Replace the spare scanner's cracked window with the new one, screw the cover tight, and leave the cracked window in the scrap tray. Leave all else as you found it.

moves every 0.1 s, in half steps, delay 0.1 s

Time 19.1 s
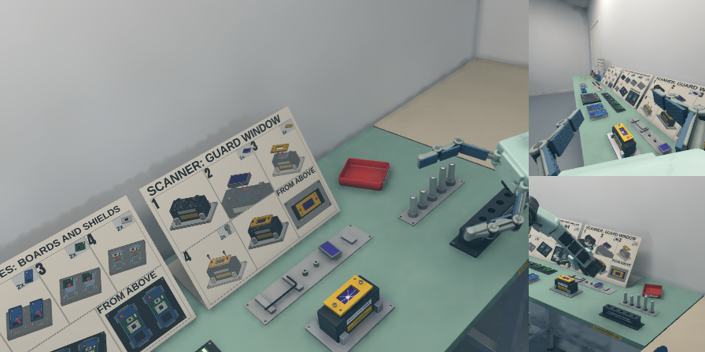C535 R555623394403507478477470593138e627558345

hold
R500494500
R500480500e498482499
R500464500e500464500
R500454500e498454499
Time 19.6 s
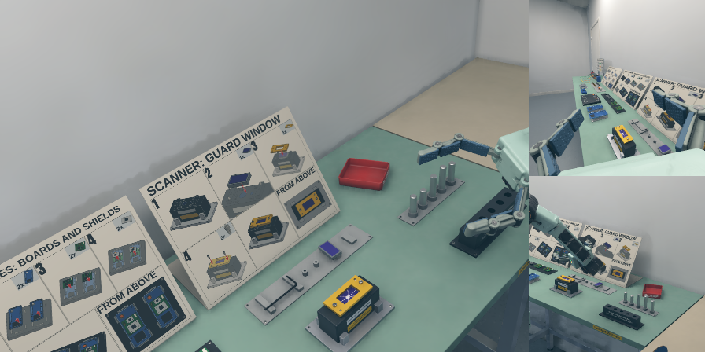C535 R555620394403507478477470593138e626557345

R500450500e497454497
R500452500e497456497
R500464500e503462503
R500482500e509474509
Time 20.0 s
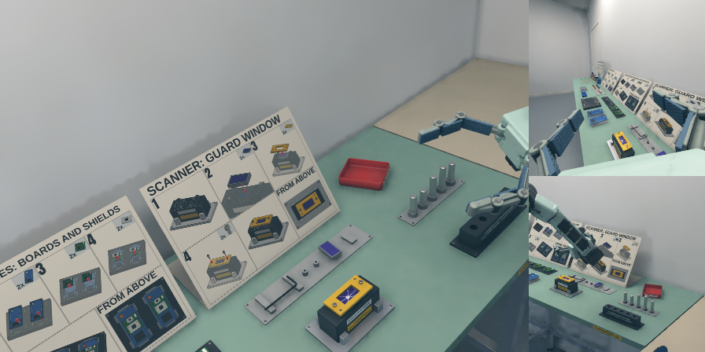C535 R555610394403507478477470593138e626547344

hold
hold
hold
hold
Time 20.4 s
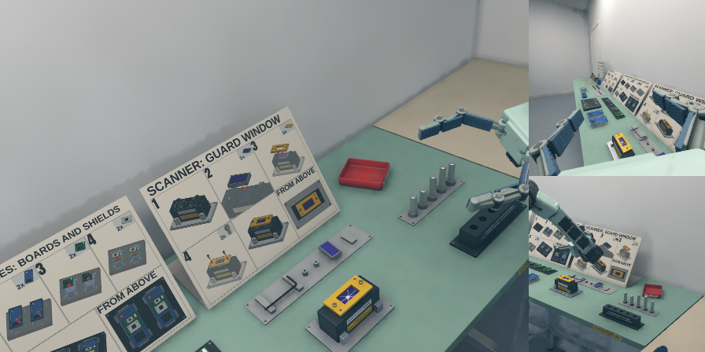C535 R555609394403506478477470593138e627544346

hold
R497500501
R492502503498500499500
R482506505496502500500
R470512508492504498500e507506510
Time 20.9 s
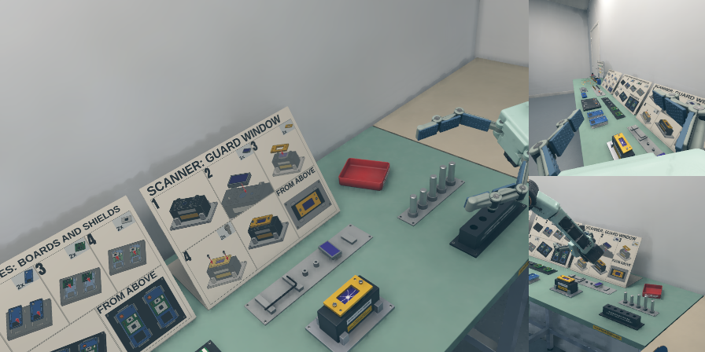C535 R554609394403507478477471593138e627544346

R458516509490504498500e509508513
R447520509488506497500e509510518
R437522508484508497500e509512519
R427524506478508494500e510516522
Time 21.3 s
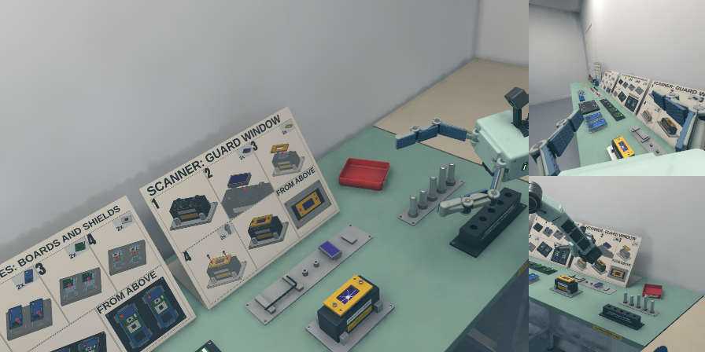C535 R544613396402506481480479596138e628546349

R419526504475508493500e508518526
R413528497474510490500e509518528
R407530487470510488500e508520530
R407532477467510487500e507524532
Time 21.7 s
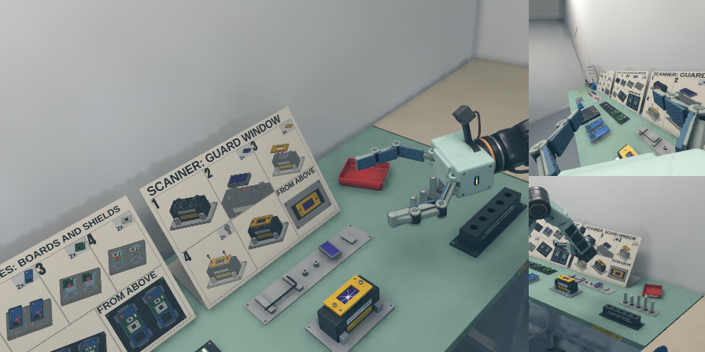C535 R525619397401508485485499599138e631550356

R406534465463510485500e506526536
R407534453460510481500e506528538
R418536444459510479500e508532539
R435540446461514475500e512536536
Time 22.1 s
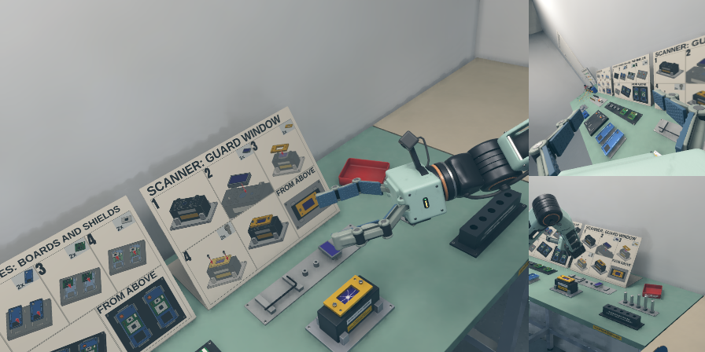C535 R505626389402515488492529595138e632557365

R461544466462520473500e521540530
R491550496465526471500e534544522
R519556526464534468500e546548515
R539554545460538468500e550548506
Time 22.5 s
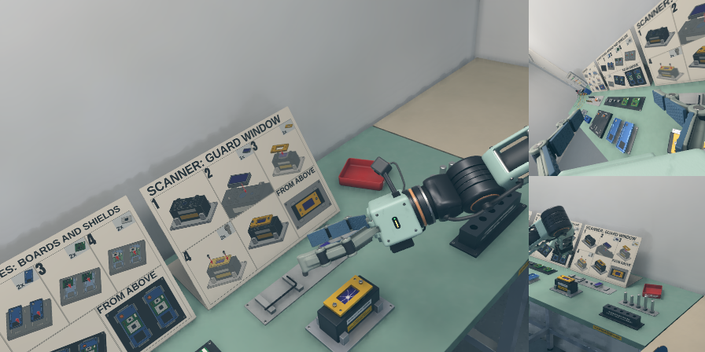C535 R498636384405532497515554583138e637566372

R544546547451542468500e547546502
R540528543445546472500e537542502
R536512532439548474500e527536504
R536500528440550477500e520530505
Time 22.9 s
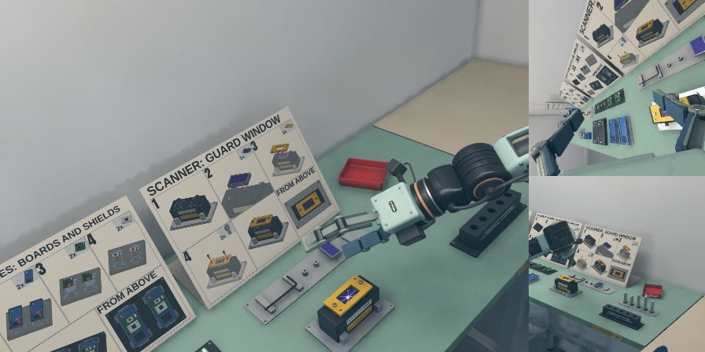C535 R507645393416553509551573546138e647577373

R536494521443550480500e515526505
R541490517447550482500e515526505
R543486511452548484500e514526504
R546486506454548485500e514526504
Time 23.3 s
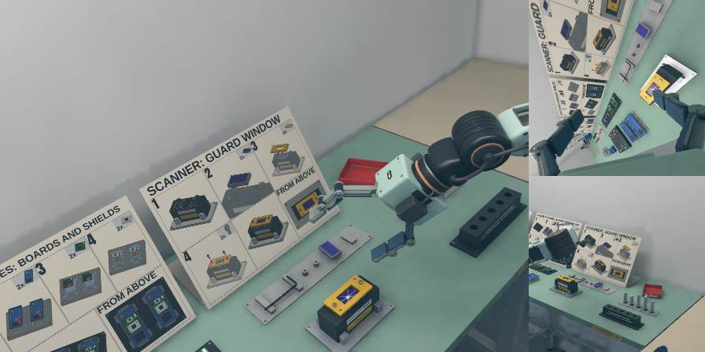C535 R516643397429569511568572490138e651583374

R542486500455546488500e511524505
R535488496458542491500e507524508
R525490494459536494500e504524511
R514494489460532497500e499522513
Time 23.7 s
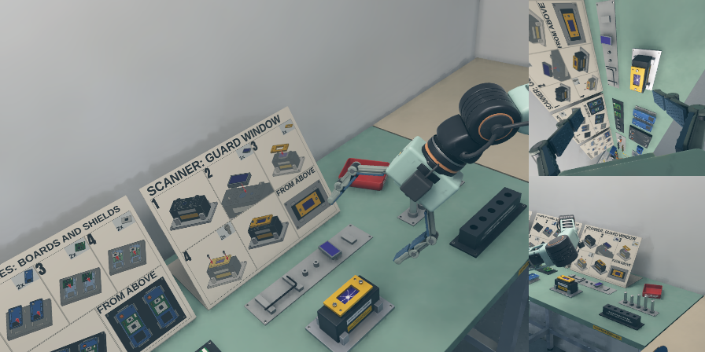C535 R524640397438578509563556446138e654589375

R506496487463528498500e496520514
R501496489469524501500e497518512
R498498490473520501500e497516512
R497500492478514501500e498514510
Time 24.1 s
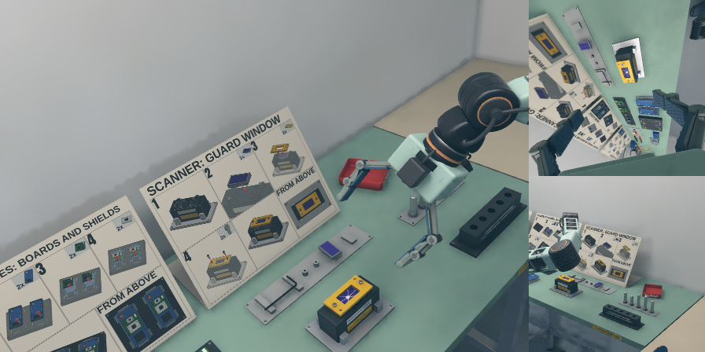C535 R525639394439579501549538422138e654593377

R498500495486510502500
R499500497493504501500
hold
hold
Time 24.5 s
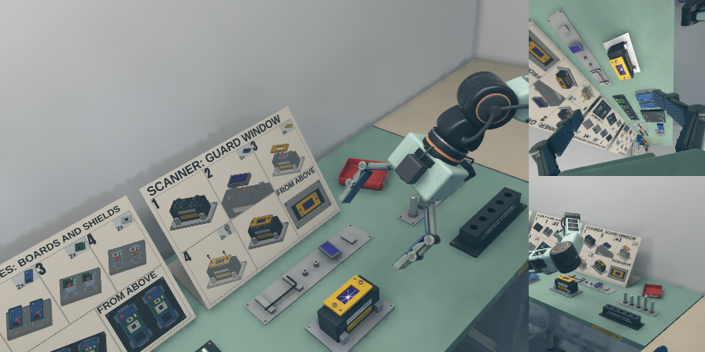C535 R525639393438579497544531416138e654595378

hold
R500504500499502497460
R496522505499506484460
R490546511496510470460e438444524
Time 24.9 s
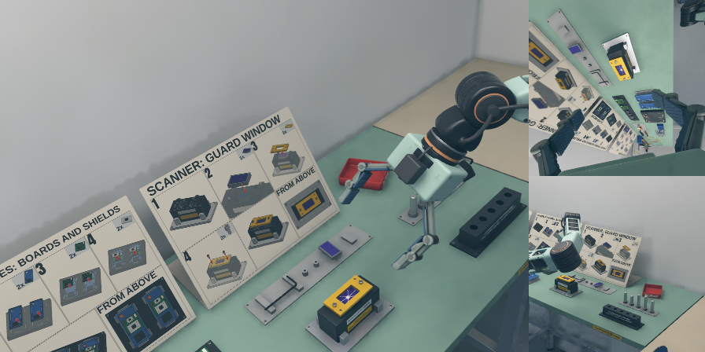C535 R525640393440580497544529415133e653594379

R488570516493516453460e400428535
R487582518493520444460e367422540
R487586518497522441460e346432537
R490580517501522445460e349458531
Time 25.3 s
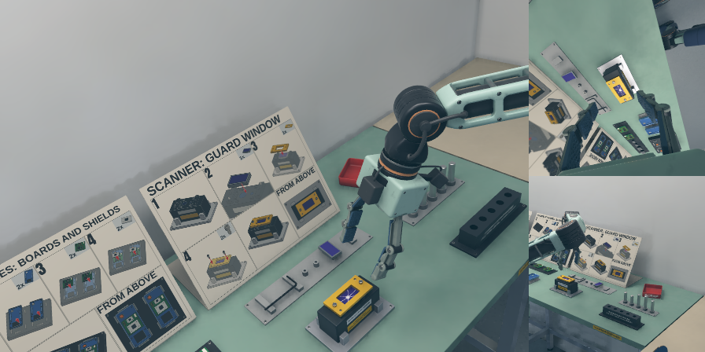C535 R522655397472596497541509409079e633580386

R494558513504518458460
R494536508504512473463
R498516504501506487500
R500506500502500496500
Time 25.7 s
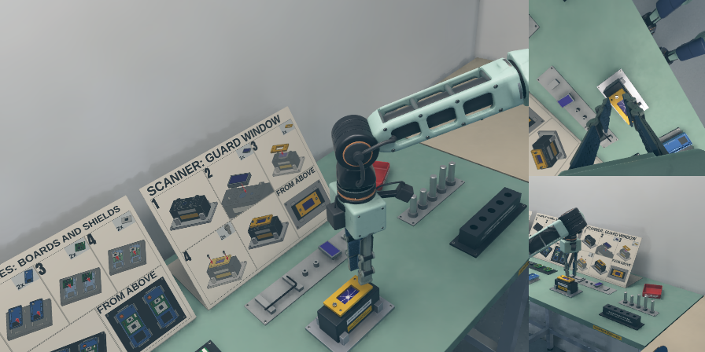C535 R521667399500600500531500405022e607575391

hold
hold
R502508501
R502518501
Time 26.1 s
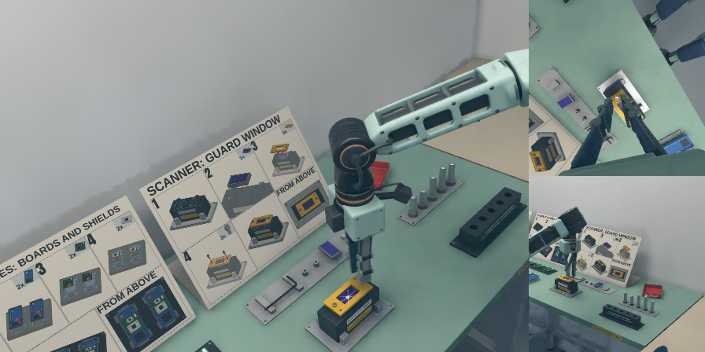C535 R521667399500600501532500405020e605574391

R502522501500500500497
R500518500
R500514500
R500510500
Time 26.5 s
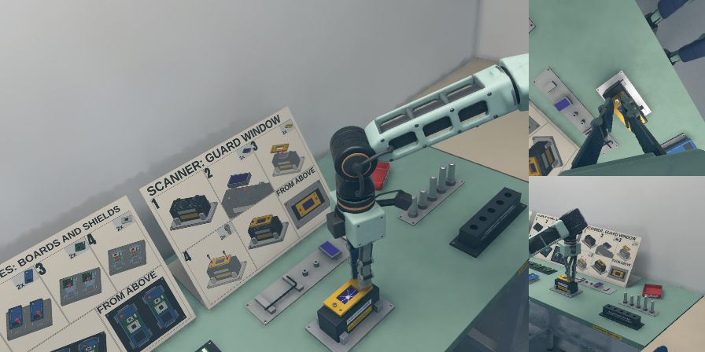C535 R521671399500600500532500405017e605576392

R500506500
R500502500500500500483
hold
hold
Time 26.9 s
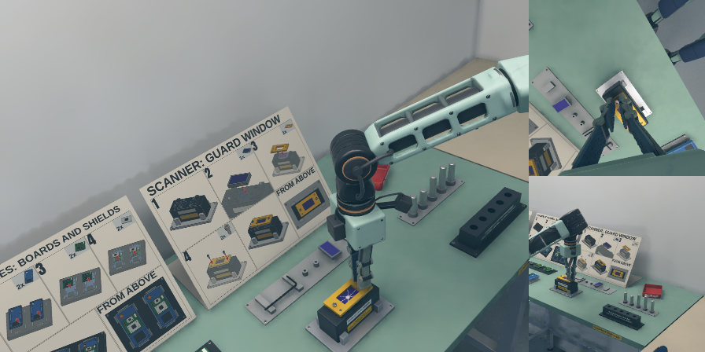C535 R521672399500600501532500405008e605576392

hold
R500500500500492500500
R500500500498452499500e508524512
R500500500498408499500
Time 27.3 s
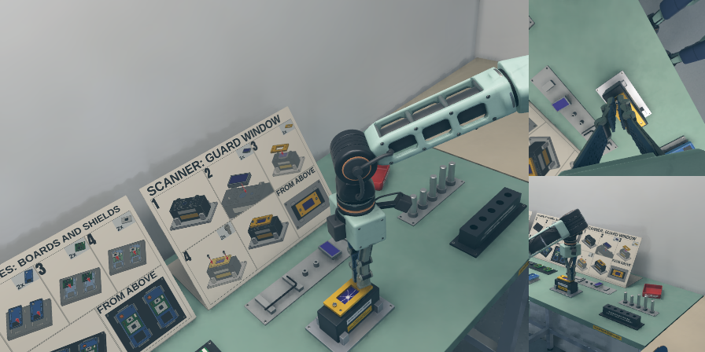C535 R521673399500600501538500407007e605576392

R500500500500386500500e512542521
R500500500500382500500
R500500500498380499500e509540518
R500500500498384499500e508540517
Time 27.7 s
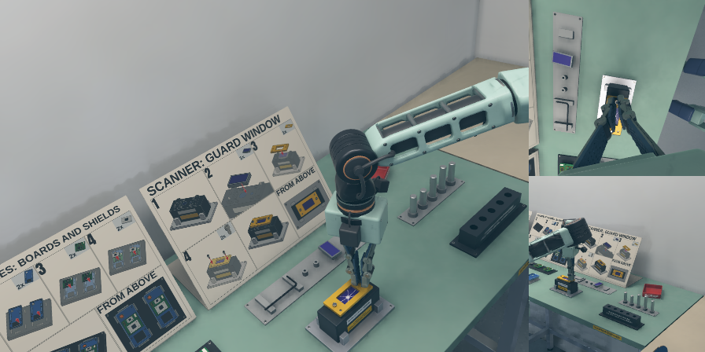C535 R521673399500600500594500467007e607584396

R500500500500382500500
R502500501500382500500e505538513
R502498501501382498500
R502498501501382498500e504532511
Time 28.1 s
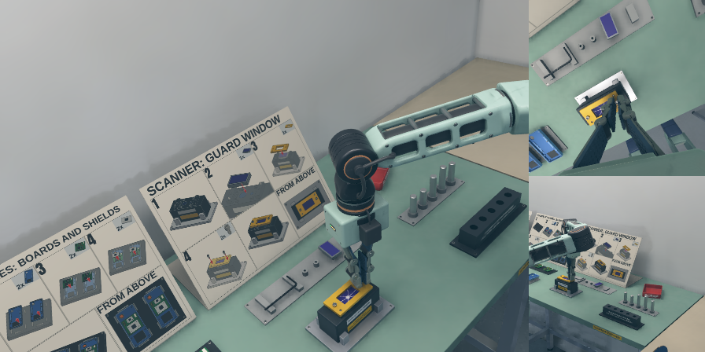C535 R521673399500600500585500552007e608593399

R502498501500382500500
R502498501498382499500e505532509
R504498502501382498500
R504498502501384498500e499526506
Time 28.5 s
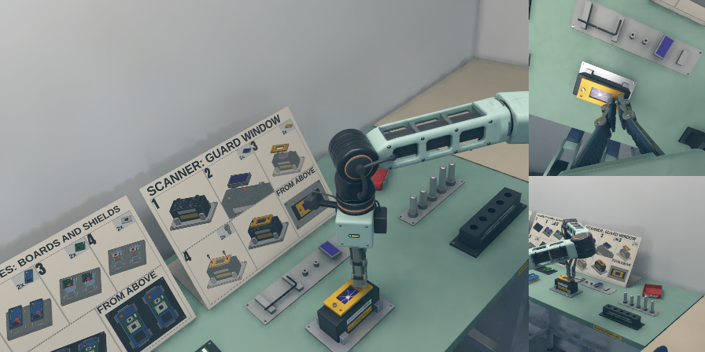C535 R521673399500600500514500599007e609599402

R504498502501382498500
R503498503501382498500e497526505
R503498503501382498500
R503498503501384498500e496522505
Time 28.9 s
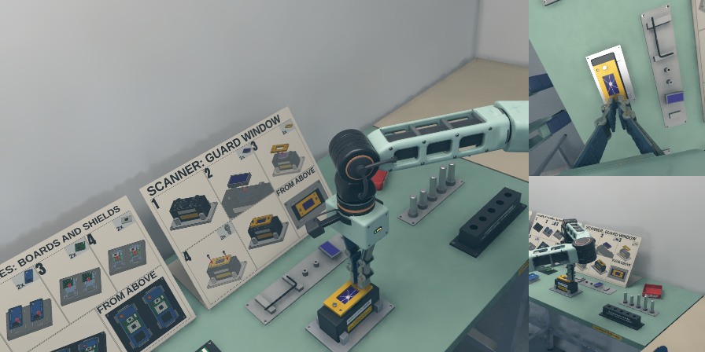C535 R521673399500600500432500573007e609605403

R503498503501384498500
R502498505501382498500e494520504
R502498505501382498500
R502498505501384498500e497516503
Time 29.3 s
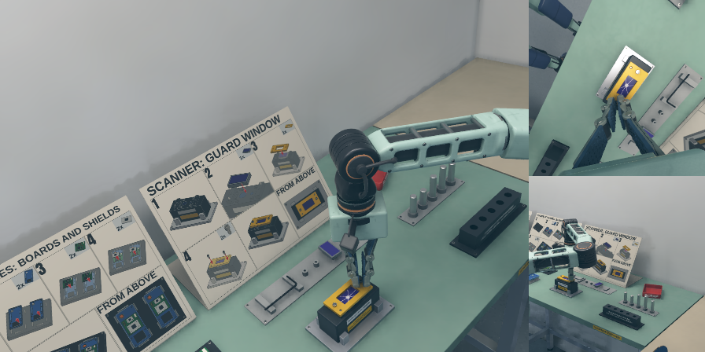C535 R521673399500600499400500493007e609610404

R500498504503382499500
R500498504503384499500e495514502
R500498504503382499500
R500498504501392498500e495514502
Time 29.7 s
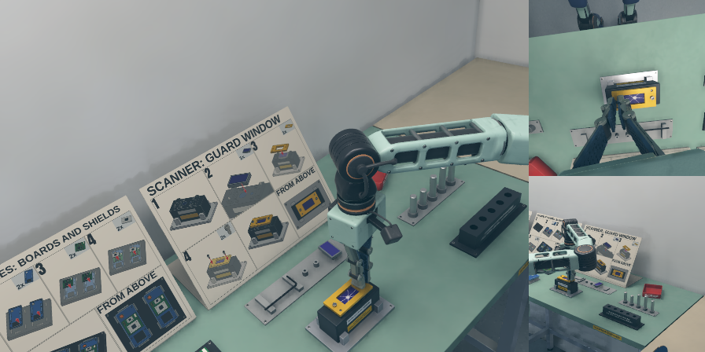C535 R521673399500600500442500419007e608614404

R500498504501432498500
hold
hold
hold
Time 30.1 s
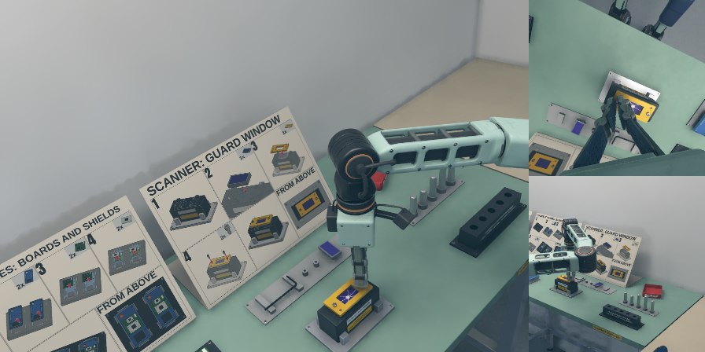C535 R521673399501600499480500402007e608616405

R500500500500500500500
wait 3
R500500500500500500514
R500500500500500500510
hold
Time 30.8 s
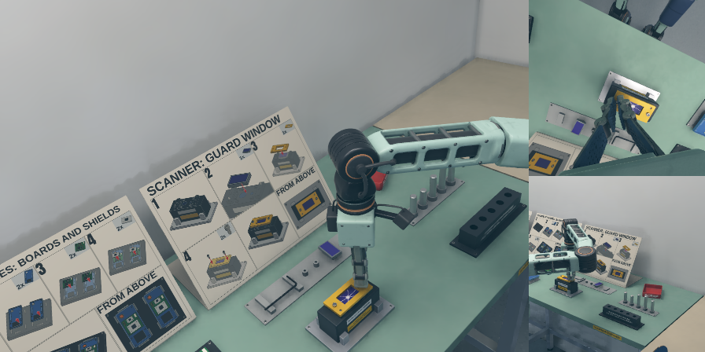C535 R521673399501600499480500402009e608616405

hold
R500500500502520501500
R499500502502566501500e503492499
R501498503499602502500
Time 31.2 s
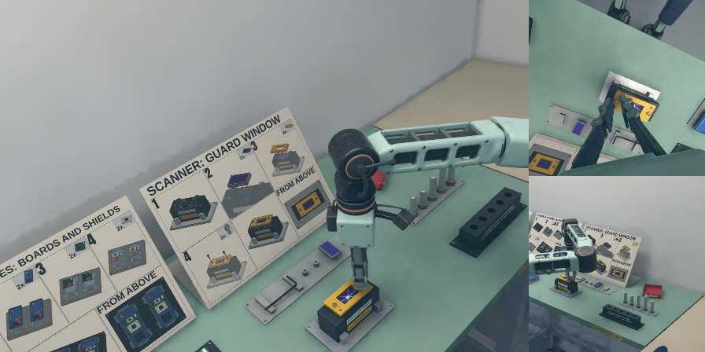C535 R521673399500600500475500403017e608615404

R499498502499614502500e501486498
R499498502500618500500
R498500499500620500500e501484498
R500502500501618503500
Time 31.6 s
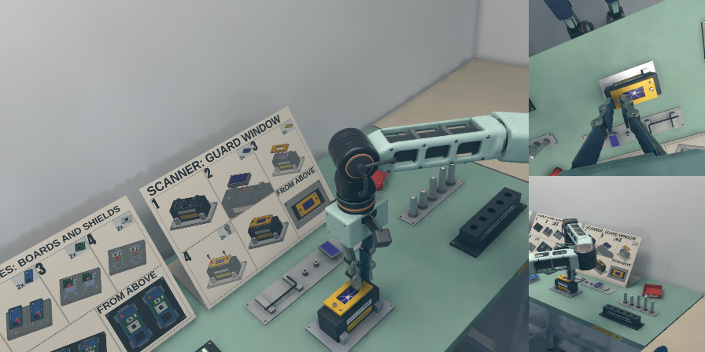C535 R521672399501600500412501452017e608612404

R500500500501618503500e508484497
R500498500499618502500
R500500500499618502500e502482496
R502500501500616500500
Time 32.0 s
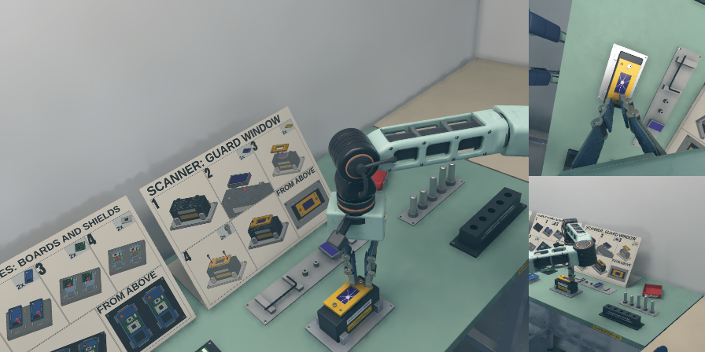C535 R521672399500600500408500538017e609607403

R501500498499618502500e503478495
R498500499501618503500
R500502500500618500500e503476495
R500500500500618500500
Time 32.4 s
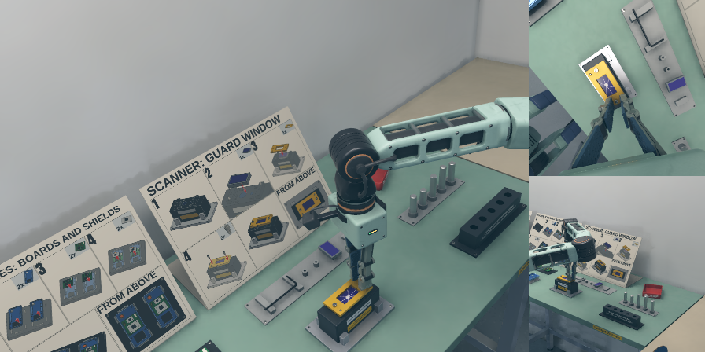C535 R521672399500600500470500596017e609602402

R500500500501618503500e501478494
R501498498501620503500
R500500500499618502500e500472491
R500500500500618500500
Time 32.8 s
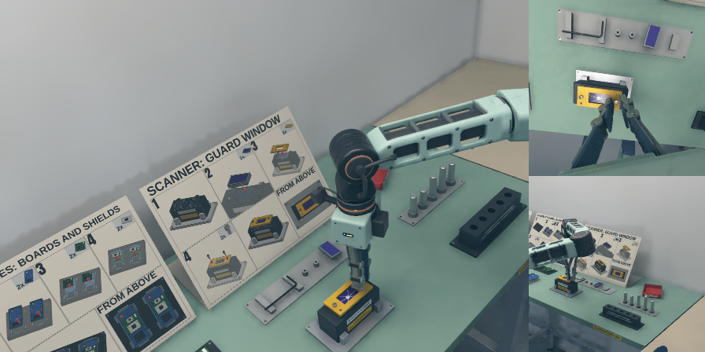C535 R521672399500600500555500583017e609597401

R500500500500618500500e496468489
R500500500499618502500
R500500500499618502500e497468488
R500500500500618500500
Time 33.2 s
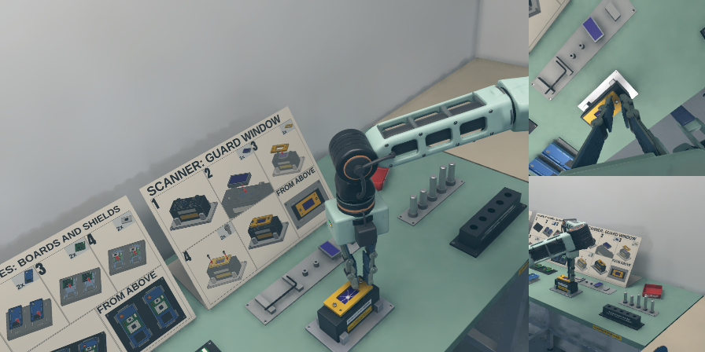C535 R521673399500600500600500510017e608589398

R500500500500620500500e492462483
R500500500502620501500e492464483
R500500500502618501500
R499500497499600502500
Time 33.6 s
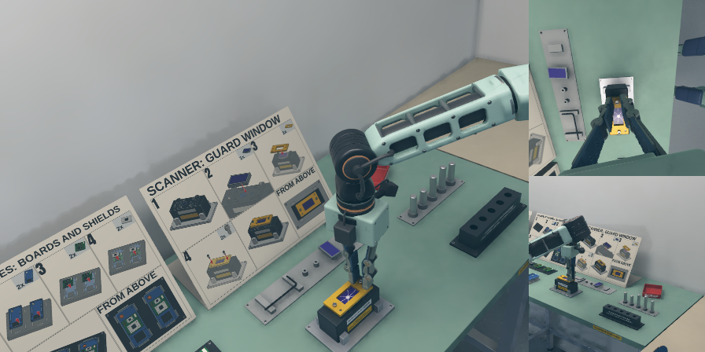C535 R521673400500600500570500429017e606581395

R501500498499554502500e497486492
R502500501500516500500
hold
hold
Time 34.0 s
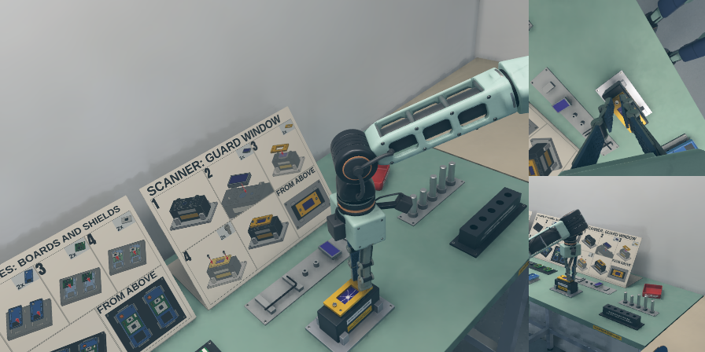C535 R521672399500600500531500405017e605577392

R500500500500498500484
hold
hold
hold
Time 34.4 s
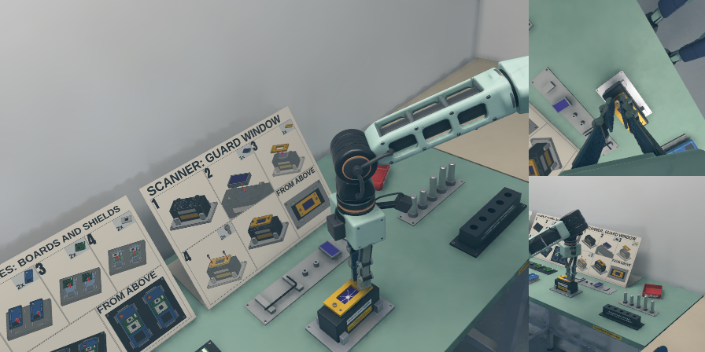C535 R521672399500600500531500405009e605577392

hold
hold
R500500500500482500500
R500500500500438500500
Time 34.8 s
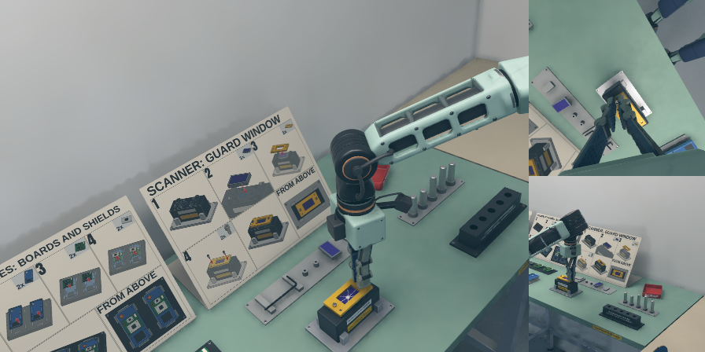C535 R521672399500600500532500405007e605577392

R500500500498398499500e509536518
R500498500499382497500e510544522
R500498500500382500500
R500498500500382500500e508538517
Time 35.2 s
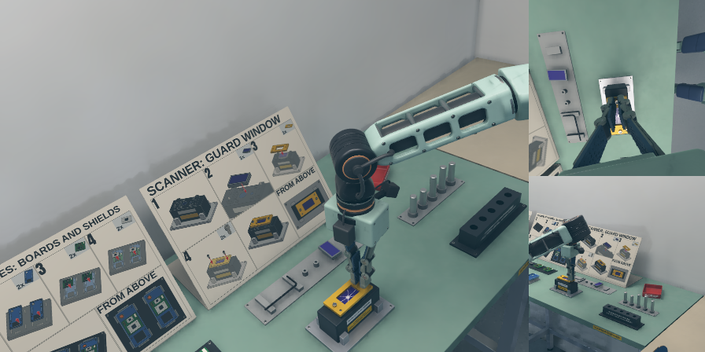C535 R521673399501600500582499443007e607583396

R500498500500382500500
R501498498500382500500e507538514
R503498499500382500500
R503498499499380497500e503536512
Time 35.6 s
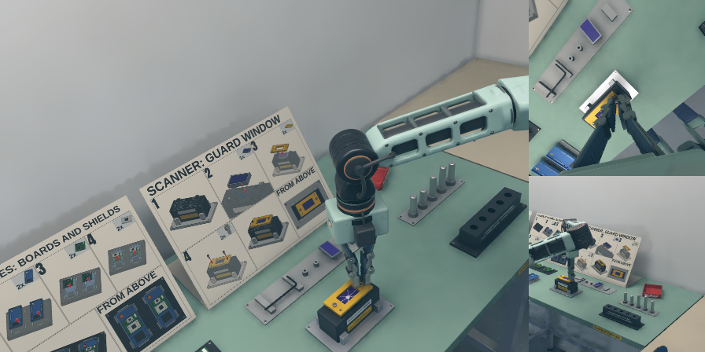C535 R521673399500600500596500526007e608591399

R503498499499380497500
R503498499499382497500e502532510
R503498499500382500500
R504498500501384498500e501528507
